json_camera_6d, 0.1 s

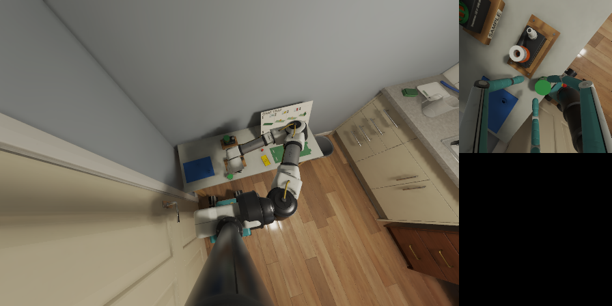R 10 130 1139, -9 21 97, 30 94 -17, 59, tips 0 -36 199, 31 18 199, -31 18 199. Camera 1212, 0 -36 -93
{"arm": {"position": [0.010, 0.130, 1.139], "rotation": [0.949, -0.277, 0.149, 0.301, 0.938, -0.170], "gripper": 0.059, "thumb": [0.000, -0.036, 0.199], "index": [0.031, 0.018, 0.199], "middle": [-0.031, 0.018, 0.199]}}

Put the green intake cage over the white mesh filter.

{"arm": {"position": [0.006, 0.157, 1.151], "rotation": [0.689, -0.683, 0.243, 0.723, 0.667, -0.178], "gripper": 0.059, "thumb": [0.000, -0.036, 0.199], "index": [0.031, 0.018, 0.199], "middle": [-0.031, 0.018, 0.199]}}
